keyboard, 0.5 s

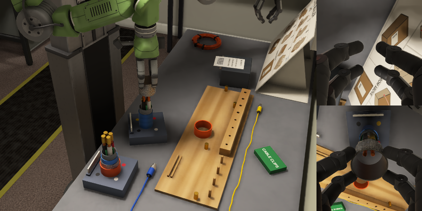R -35 615 934, 0 100 0, -11 0 99, 33, tips 19 -24 147, 18 25 147, -18 26 147, -18 -25 146. L 442 648 1439, 0 100 0, 100 0 2, 15, tips 18 16 147, 18 -15 147, -18 -15 147, -18 15 147. Base. Camera 1626, 0 61 79, 100 0 0

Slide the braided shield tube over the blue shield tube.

R> a6 f38 x15 thumb -1 1 0 index 1 0 0 middle 1 -1 -1 ring 1 -1 0
